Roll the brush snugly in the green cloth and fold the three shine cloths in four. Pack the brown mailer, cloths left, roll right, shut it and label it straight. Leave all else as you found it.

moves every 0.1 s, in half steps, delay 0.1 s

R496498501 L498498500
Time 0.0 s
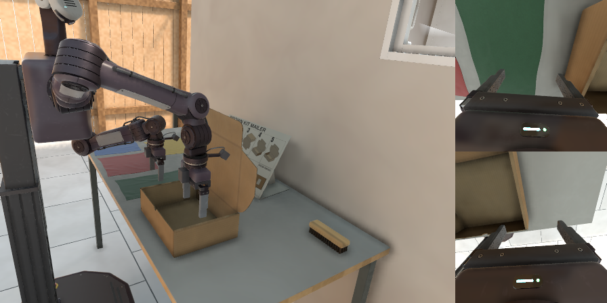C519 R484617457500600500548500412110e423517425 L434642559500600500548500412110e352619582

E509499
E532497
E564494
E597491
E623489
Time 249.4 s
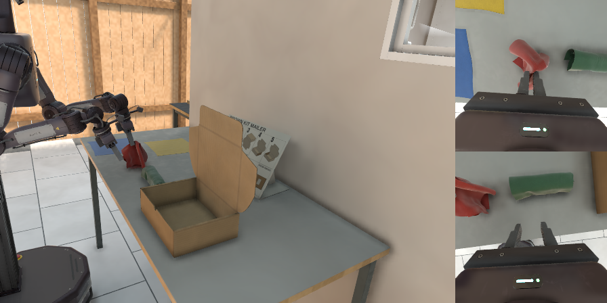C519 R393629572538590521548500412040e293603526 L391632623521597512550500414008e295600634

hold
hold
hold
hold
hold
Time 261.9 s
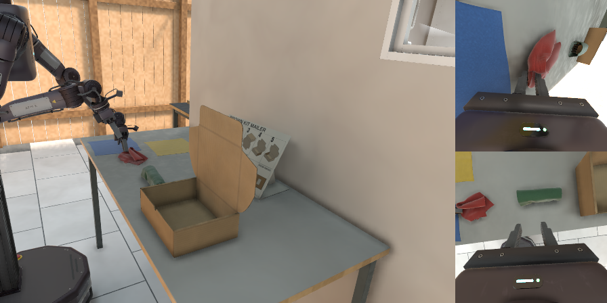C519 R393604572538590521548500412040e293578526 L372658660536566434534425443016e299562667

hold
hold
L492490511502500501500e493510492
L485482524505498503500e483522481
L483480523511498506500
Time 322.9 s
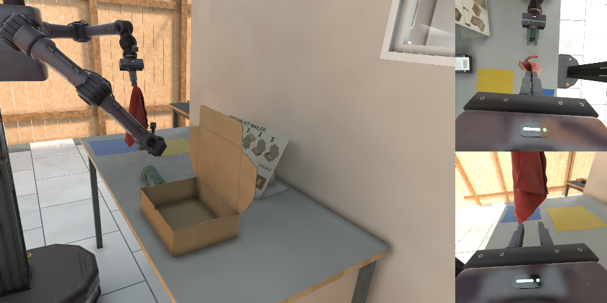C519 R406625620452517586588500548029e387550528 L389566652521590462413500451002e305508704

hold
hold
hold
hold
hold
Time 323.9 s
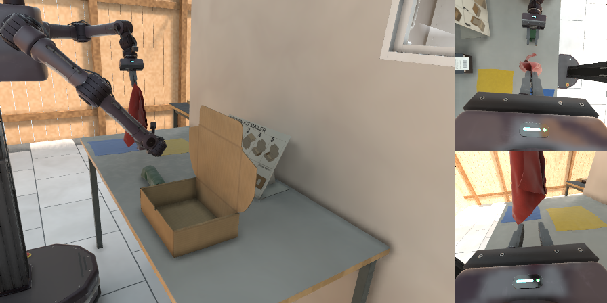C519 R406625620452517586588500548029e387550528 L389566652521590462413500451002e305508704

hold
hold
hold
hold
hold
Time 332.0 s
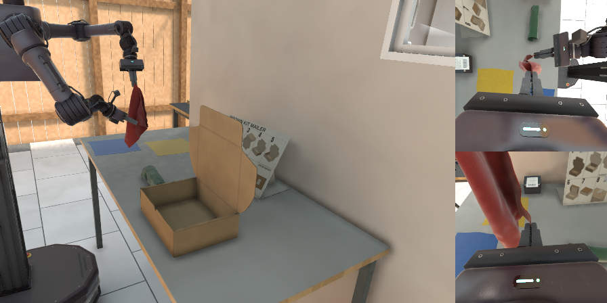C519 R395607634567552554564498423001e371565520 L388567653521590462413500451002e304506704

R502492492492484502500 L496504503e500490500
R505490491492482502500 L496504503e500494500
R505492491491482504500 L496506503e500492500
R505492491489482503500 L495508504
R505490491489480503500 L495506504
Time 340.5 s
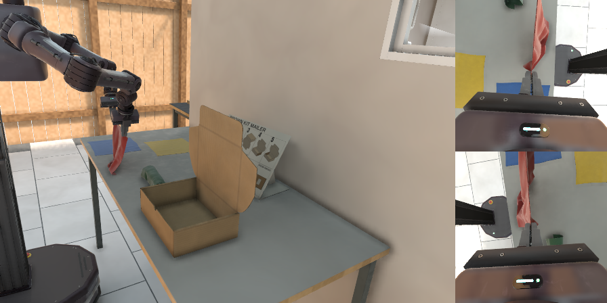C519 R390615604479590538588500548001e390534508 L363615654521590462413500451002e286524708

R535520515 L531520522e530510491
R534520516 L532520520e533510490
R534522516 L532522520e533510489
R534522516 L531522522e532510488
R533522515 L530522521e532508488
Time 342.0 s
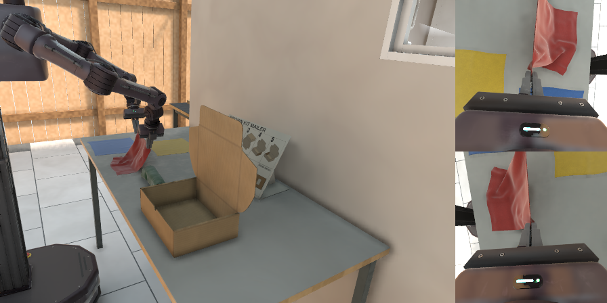C519 R414633617479590538588500548001e393540532 L387633667521590462413500452002e307531698

R518508505 L514510512
R511504501 L507504508
L500500504
hold
hold
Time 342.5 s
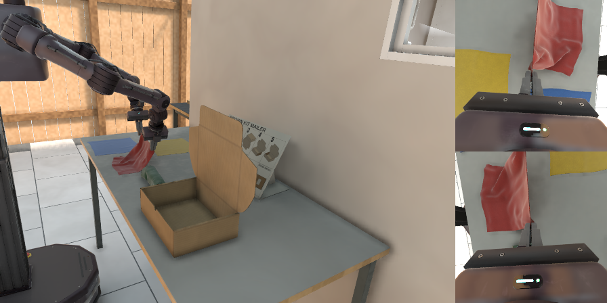C519 R417635619479590538588500548001e393541535 L390635669521590462413500452002e310532696

hold
R494488494496500498500 L491488500504500502500
R489478492495500497500 L484478496509500505500
R483470489495500497500 L481470492512500507500
R480468487493500496500 L481468490512500507500
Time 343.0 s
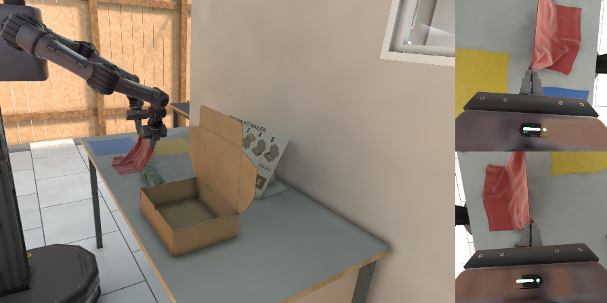C519 R415632618480591536588500548001e394540532 L388632668519592466413500452002e309530698

R480466487493500496500 L478466490514500508500
R478466486493500496500 L476466489514500508500
R475466487491500495500 L475464487516500509500
R472464485491500495500 L472464485516502509500
R470462484491500495500 L469464481516502509500
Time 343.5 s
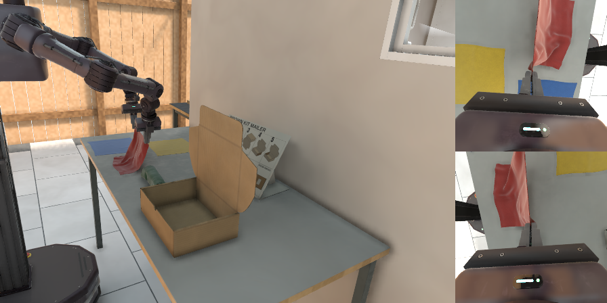C519 R409623615484594529588500548001e395536527 L382623665512597479412500452002e308524700

R468462483493500496500 L468464480518500510500e518472496
R467462482493500496500 L468462480518500510500
R465460481495498497500 L468460480518500510500
R464460483495498497500 L466460479517500511500
R464462483495500497500 L466462479517500511500e528472486
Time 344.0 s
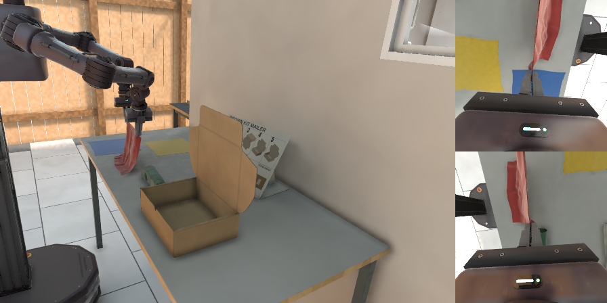C519 R401613610488596523588499548001e395533522 L373613660503600495412501452002e312518699

R464464483492500498500e508474498 L464464478518500510500e533460481
R463466480494500499500e512466499 L463466480518500510500e534456480
R463470480495500497500e510466499 L463470480516500509500e535458478
R463474480495500497500e508468498 L462474482514500508500e529458475
R462478482495500497500e508468502 L464478483511500506500e525462479
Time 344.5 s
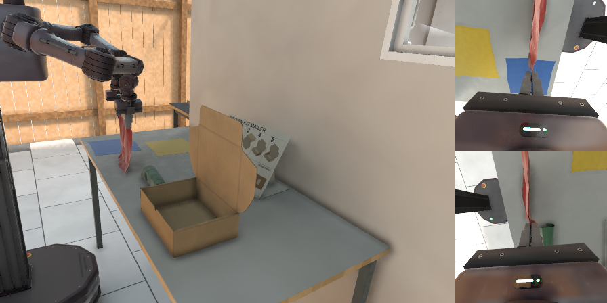C519 R391604605491598518588499548001e397524519 L364604654495599511412501452002e320506694

R462482482495498497500e507470504 L464482483506500506500e516466484
R466486484e506472506 L465486481504500505500e514466487
R467488485496500500500e507472504 L467488482504500502500e513466484
R470488484496500500500e505472507 L470490484504500502500e510466485
R474490486496500498500e506474506 L473492487e511472483
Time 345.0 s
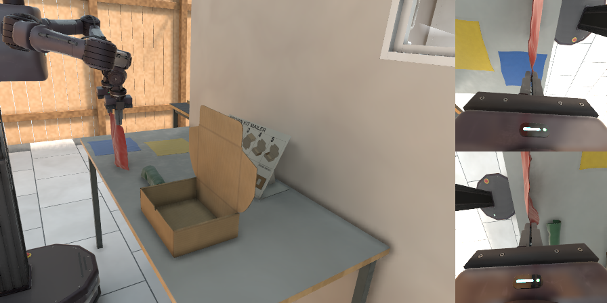C519 R382600600492599514588500548001e399516519 L355600650491598517412500452002e324496690

R481496492e504486505 L481494492502500501500e508484489
R492498498 Le502496496
hold
hold
hold
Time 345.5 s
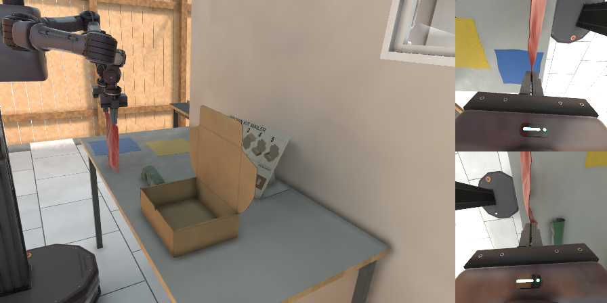C519 R380599598493599513588500548001e399514520 L352599648491598518412500452002e324494689

hold
L496500498
hold
hold
hold
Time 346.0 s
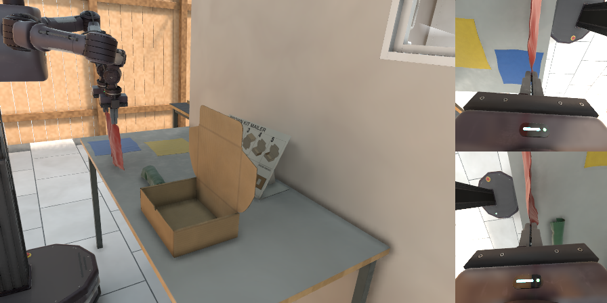C519 R380599598493599513588500548001e399514520 L352599648491598518412500452002e324494689

hold
hold
hold
hold
hold
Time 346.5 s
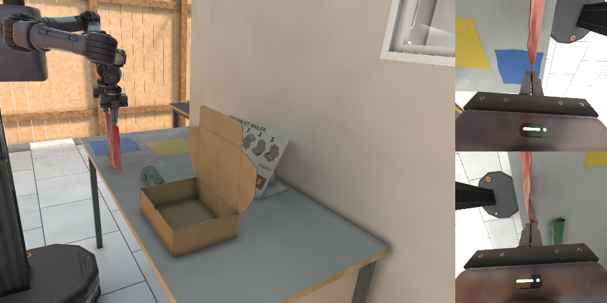C519 R380599598493599513588500548001e399514520 L352599648491598518412500452002e324494689

R502508501 L503508504498500499500
R507516504 L508516507495500497500
R511520508 L511520508493500496500
R513522509 L513522509495500497500
R515522510 L515524510496500498500
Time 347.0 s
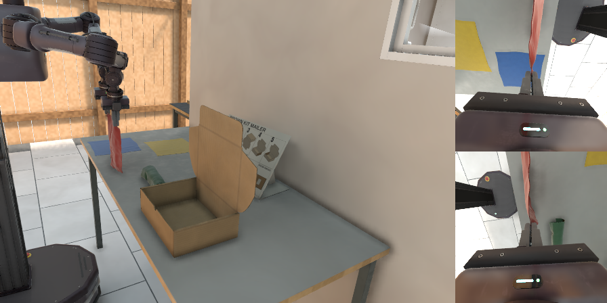C519 R382603600493599513588500548001e399516521 L355603650492599514412500452002e323497691

R516522509 L518522510
R518524510 L519522510498500499500
R521524511 L521522511
R525522513 L524522515499500497500
R525522516 L525524516
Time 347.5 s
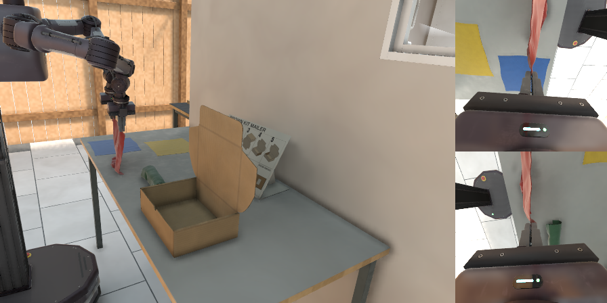C519 R388610603493599513588500548001e399519524 L361610653493599513412500452002e324501690

R527524517 L525526516498500499500
R527524517 L528524515498500499500e514514487
R530524516 L530524516e513512489
R530524516 L530524516499500497500e512512491
R528524515 L528524515
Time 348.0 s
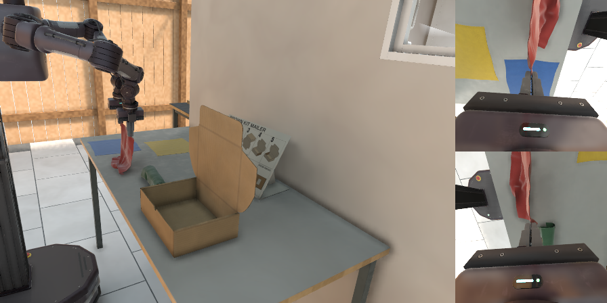C519 R397617607493599513588500548001e400522530 L369617658494599511412500452002e327505688

R529524518 L527524517498500499500
R528524515 L527524517
R528522515 L527524517
R527522517 L528522515
R528522515 L526522514498500499500
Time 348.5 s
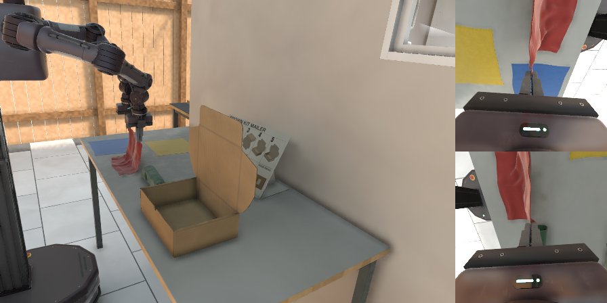C519 R405624612493599513588500548001e399525537 L378624662494599510412500452002e331510684

R526520514 L525520516
R524520515 L524520515
R522518514 L523520512
R521518511 L523518512499500497500
R519516510 L521516511
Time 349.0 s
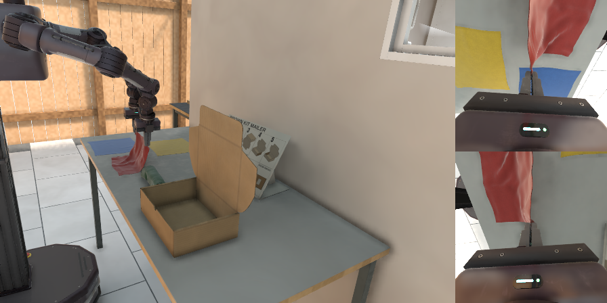C519 R413630616493599513588500548001e398527544 L385630666494599509412499452002e333515679

R519514510 L518514512
R518512510 L516512509
R514510508 L513510509
R509504505 L506504506
L499500502
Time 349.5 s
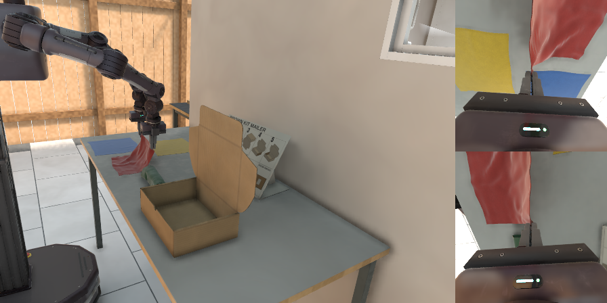C519 R418634619493599513588500548001e397529549 L390634669495599509412500452002e335519676

R496498500
hold
R496498498
hold
hold
R490500493502500496500 L489500494502500496500
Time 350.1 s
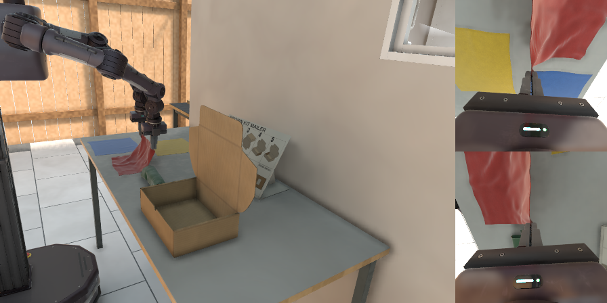C519 R418634619493599513588500548001e397529550 L391634669495599509412500452002e335519675

R480500487502500492500 L481500490504500493500
R475498484503502490500e506496472 L475498487505500491500
R474496486505500491500 L474498486505500491500e482508524
R475498484504500488500 L475498484505500491500e477514526
R475500484504500488500 L474500486506500489500e482508520
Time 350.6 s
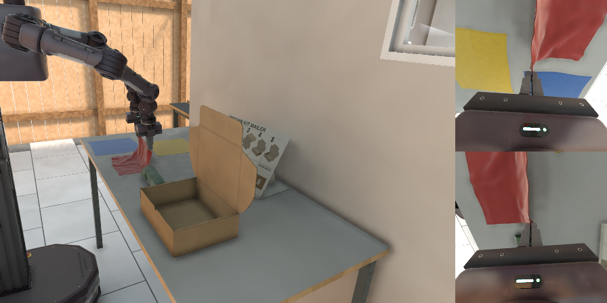C519 R413634616500599516587492548001e398529540 L386634666502599513413508452002e330519683

R473504483505500487500 L472502485507500488500
R474504481506500485500 L473502483506500485500
R471506482507500483500 L471506482507500483500
R471508482508500481500 L470510484510500482500
R471512482509500480500 L470514484510500481500
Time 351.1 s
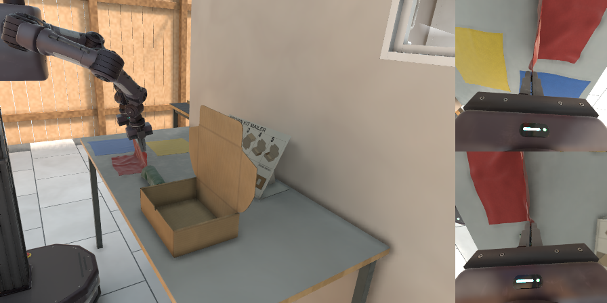C519 R406636611514597521585477547001e397530531 L379636662515597519415523453002e326520688

R471516482510500481500 L471516482509500480500e484526509
R472518485511500479500 L471518482509500480500e478536511
R472520485510502478500 L472518485510502478500e482530508
R472518485509502480500 L472518485510502478500e482532504
R472520485510500481500 L472520485509502480500e480536503
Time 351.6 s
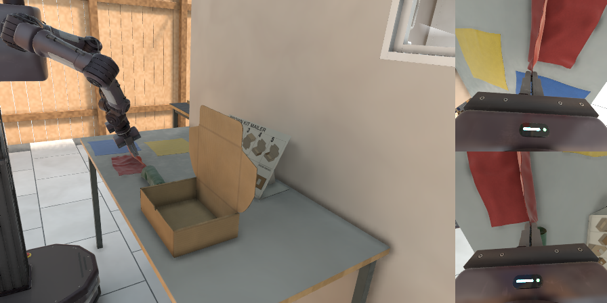C519 R399641607533590529579457543001e395534524 L371641657534590527421543457002e321527690

R474522486511500479500 L475522484509502480500e479540500
R475522487511500479500 L476524485509500480500e486536497
R477522488510500481500e490528510 L475524487509500480500e500526487
R480524487509502480500e484538512 L478524486509502480500
R480524487508502481500e482540520 L480522487509502480500
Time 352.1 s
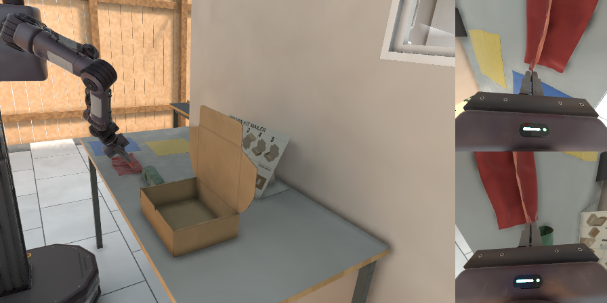C519 R392647603549579536570440538001e392541526 L365647653550579535430560461002e319536687

R481522490510502482500e480540524 L481522490508502481500
R482520490509502484500e479542523 L482522490508500486500
R483520493506502485500e475542521 L484522491507500488500e505530473
R485518494505502487500e474540515 L486522492506500489500e480540491
R487518495506502489500e473538513 L486520492506500489500e457552504
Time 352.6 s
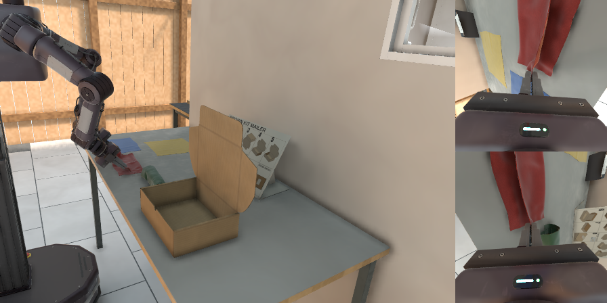C519 R388654600560569540561428533001e386552531 L360654650561569539440573467002e321543680

R488518496506502489500e474534511 L488518493503500490500e447562501
R487516495504500488500e473532513 L488516496503502490500e447564489
R489512494502500492500e479524509 L491510500505502491500e459548487
Le482522490
hold
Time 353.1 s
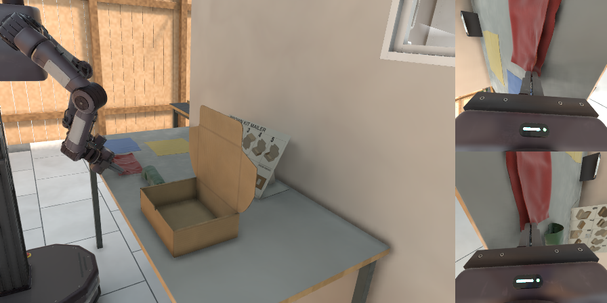C519 R385658599566562542555422530001e381558534 L358658649565563542445578469002e311555679

hold
hold
hold
hold
R496498500 L496500500
Re493508492 L495500497e494506499
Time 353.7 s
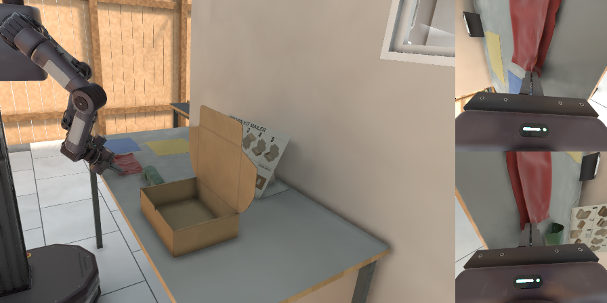C519 R385658599566562542555422530001e381558534 L358658649566562542445578470002e310556679

R495498497501500498500 L493500496e489510499
R496498495e491508491 L494498499501500498500e492508498
L496498500
hold
hold
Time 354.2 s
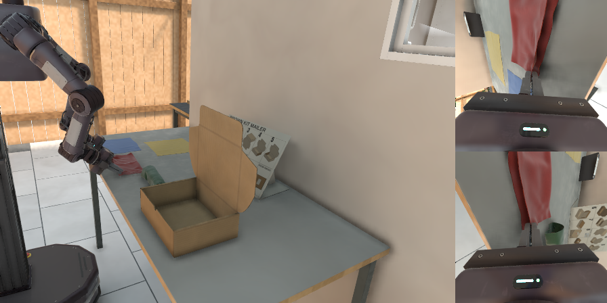C519 R385658598566562542554421530001e379560532 L357658649566562542446578470002e309557678

hold
R498498499500500500512 L498498499500500500512
hold
hold
hold
hold
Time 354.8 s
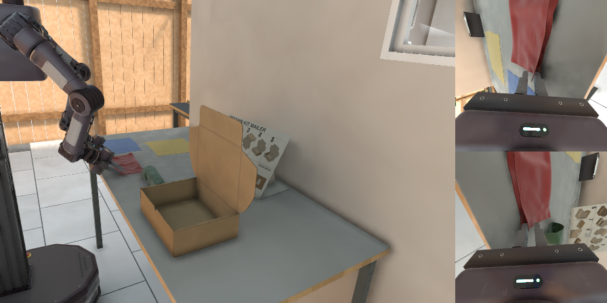C519 R385658598566562542554421530013e379560532 L357658649566562542446578470013e309557678

R497500501
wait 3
R488490489499500502500e497502485 L484490496499500502500e494500503
R476482480e496500470 L473482492499500502503e491500509
R478478481498500504500e500496470 L473478492498500504500e491496513
R485478485496500507504e506488469 L481476494496500507512e486490522
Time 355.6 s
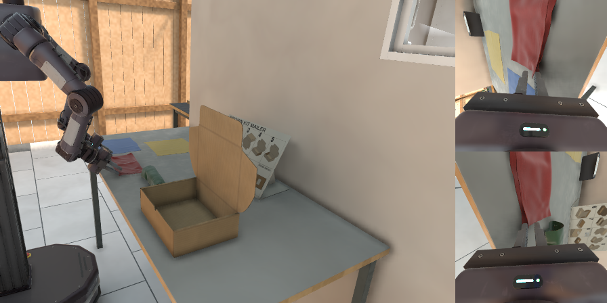C519 R382656596565563542555423530013e379560527 L353656648565563541444577469014e308557680

R495478493494500511500e510478456 L491476500494500511500e466486538
R501478498493498517508e512472445 L498478504490502515522e443486551
R504476500492498519500e514464444 L502476505489502517500e431482556
R505474503493498521505 L503472506488502518512
R507476504492498523500 L504472505485502519500
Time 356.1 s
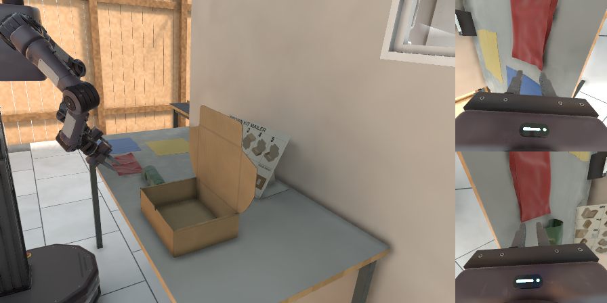C519 R382650595556574538565433536026e382552514 L352649648557575535435567464042e293553692

R508476502490498522504 L506476506485502519512
R506480501489496524500 L506482506485504519500
R507484499489496524500 L508488507485502519505
R509488496492498519500 L508494507488490514500
R509490496495500513503 L509498505489480508505
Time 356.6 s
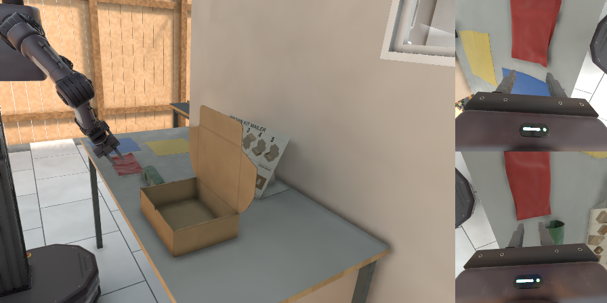C519 R384644596539586532576450541030e382546506 L354645650544587524424550458064e277553695

R507490495495500509500 L510502499488476505500
R508490493495500509500 L512502495488474505505
R510490494495498509500 L514502492488474505500
R510490494495498509503 L516502491489472503506
R511492492497500510500 L517502489487472502500
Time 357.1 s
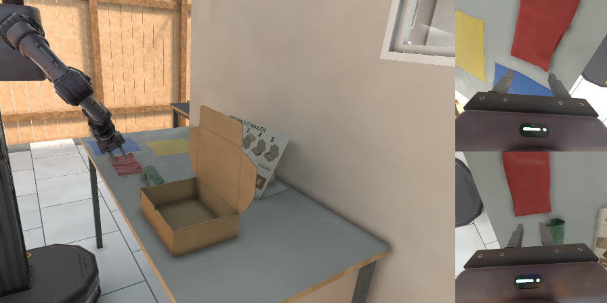C519 R388641594529591528581460544036e382544504 L358645649532592522435538434080e273564685

R512492491497500510500 L518502484486472504505
R512492491495500509500 L518504483488472505500
R512492491495500509504 L519504481488472505506
R512492491497500510500 L520504479488472505500
R513494489497500510500 L520504479488472505505
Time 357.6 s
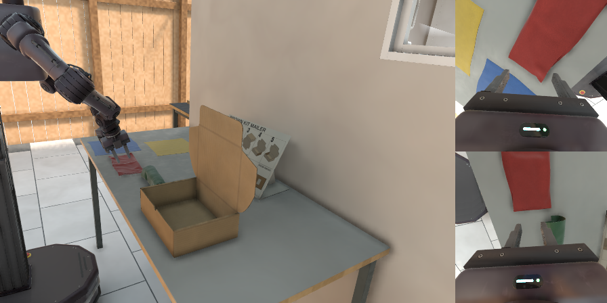C519 R391639592521595525584470545040e384542503 L364646645522596518454527415091e275574670

R514494487495500509500 L520504479488474505500
R513492489495500509503 L520504479487474502505
R513492489496500507500 L519506478487472502500
R513494489496500507500 L518506480488472505505
R512494491497500510500 L515504481488474505500
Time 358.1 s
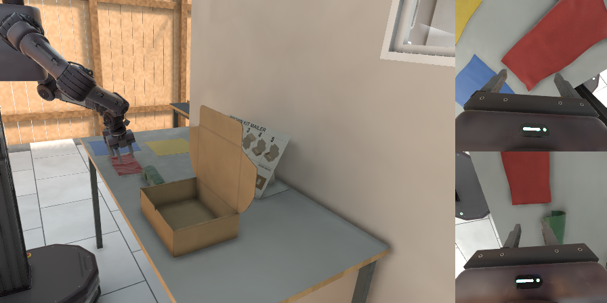C519 R396638588513597522586478546043e385540504 L370648639514598512478514404106e280579656

R512494491497500510503 L515504481489474503503
R514494492495500509500 L515504485491474504500
R513492493496500507500 L514504487491474504500
R514492492496500507500 L511506488494474503500
R515494490496500507500 L510506490496474503500
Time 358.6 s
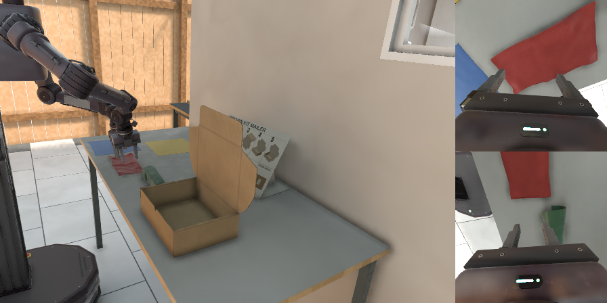C519 R400637586505598519587487547046e386538505 L375650635507600505502504400109e285580647

R515494492497500505500 L510506490497476501500
R515494494497500505500 L509508491496476503500
R515494492497498505500 L509508491496476503500
R515494492497498505500 L509508491496478503500
R513494493497500505500 L509508491496480503500
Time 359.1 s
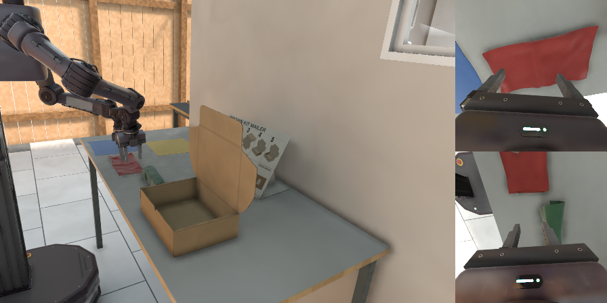C519 R405635583499599516588494548046e388537507 L378652632503600503526502403109e290580643

R513494493498500504500 L507508492499480502500
R512496495498500504500 L507508492499480502500
R513496493498500504500 L506508494497482501500
R512496495497500505500 L506506494497482501500
R512496495 L503506495499484502500
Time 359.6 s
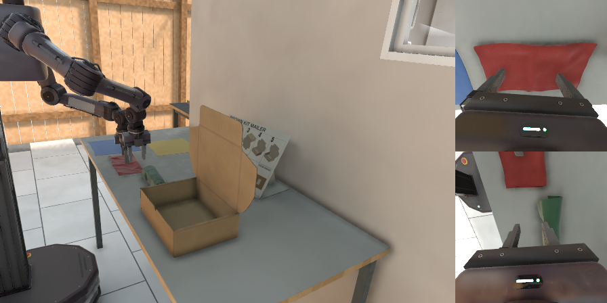C519 R409635581494599514588498548046e389537508 L380655629501600501543500410109e293579640

R505496498499500502500 L499502497499492502500
L498500499
hold
hold
hold
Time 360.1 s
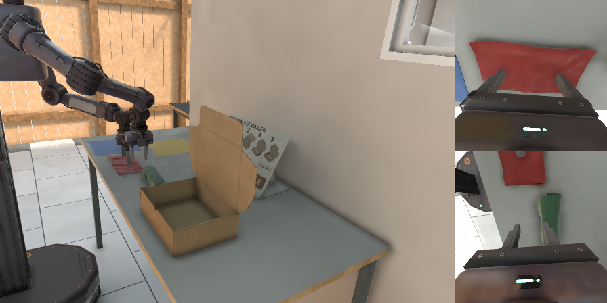C519 R411634581493599513588500548046e389537509 L381656629500600500548500412109e294579640

hold
L497498501
hold
hold
R496498503
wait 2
L496508503
L496516503
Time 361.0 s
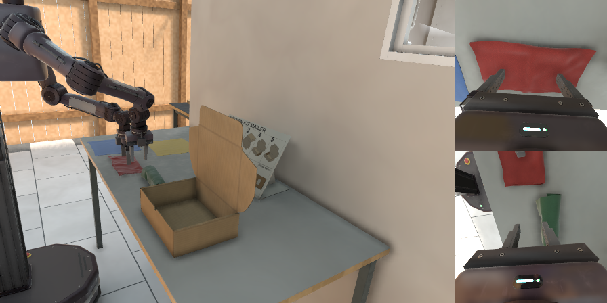C519 R410634581493599513588500548046e389537509 L381657629500600500548500412109e295579640

L496518503
L498516504e513496509
L496510503
hold
hold
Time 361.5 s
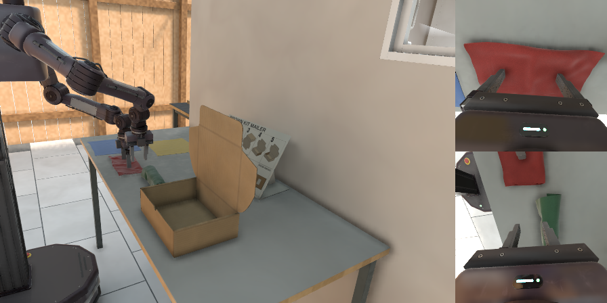C519 R410634581493599513588500548046e389537509 L381660629500600500548500412109e296578641

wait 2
L497500501
L497502501
L499502502
L499502502
L500502500500506500500
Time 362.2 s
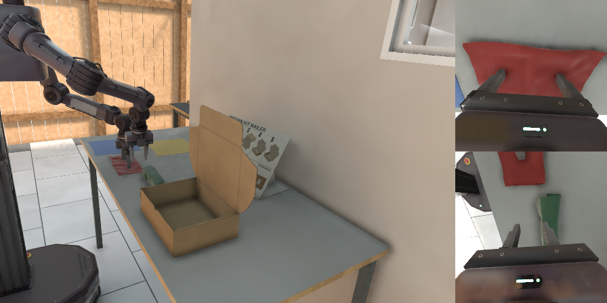C519 R410634581493599513588500548046e389537509 L381661629500600500548500412109e296578641

L500502500500514500500
L499502502500520500500
L500504504500522500500
L500502504500524500500
L498502504500526500500
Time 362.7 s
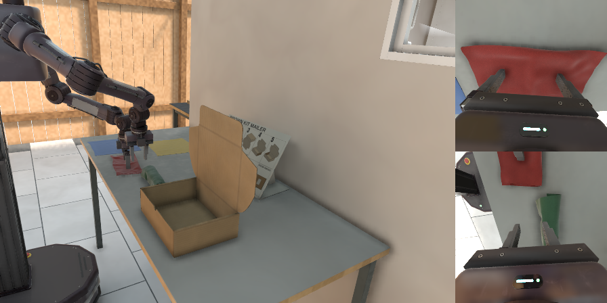C519 R410634581493599513588500548046e389537509 L382661630500600500533500406109e298577643

L500502504500526500500
L502502505500528500500
L502502505500530500500
L500502504500530500500
L500504504500530500500
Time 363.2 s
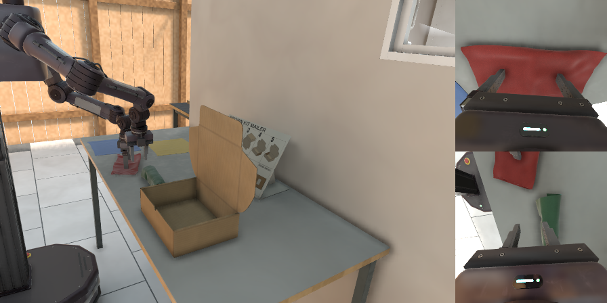C519 R410634581493599513588500548046e389537509 L383661630500600500508500400109e301576645

L502502505500532500500
L502502505500534500500
L502502505500534500500
L502502505502534501500
L502502505500534500500
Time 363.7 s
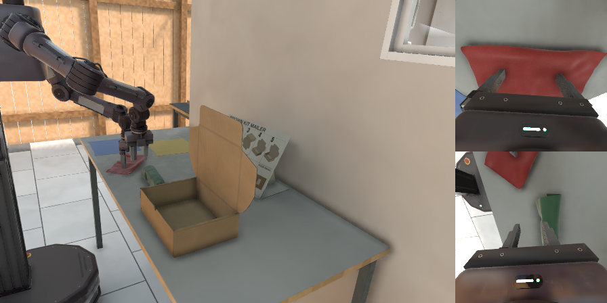C519 R410634581493599513588500548046e389537509 L385661631500600500478500403109e305574648

L500502504500534500500
L500502504500534500500
L502502505500534500500
L502502505502534501500
L502502505500532500500
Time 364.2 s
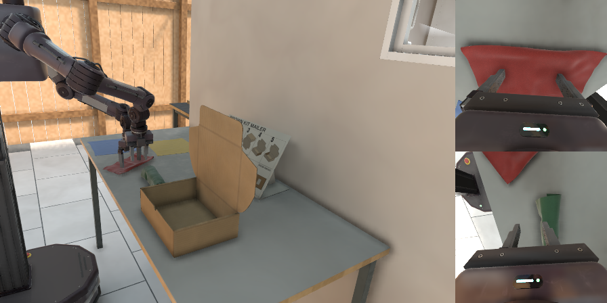C519 R410634581493599513588500548046e389537509 L386661632500600500448500414109e309571650

L502502505500530500500
L500502504500530500500
L500502504500530500500
L500502504501528498500
L500502504501526498500
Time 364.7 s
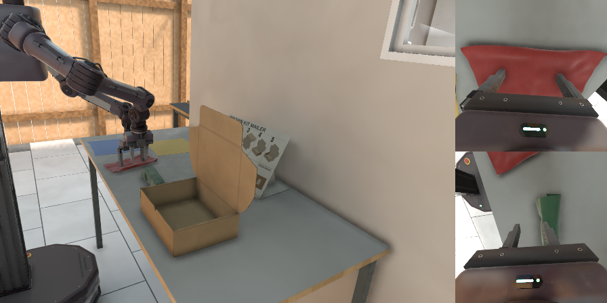C519 R410634581493599513588500548046e389537509 L387661633500600500426500432109e312569652

L499502506500524500500
L499502506500522500500
L500502504500520500500
L500500504501518498500
L499500502501512498500
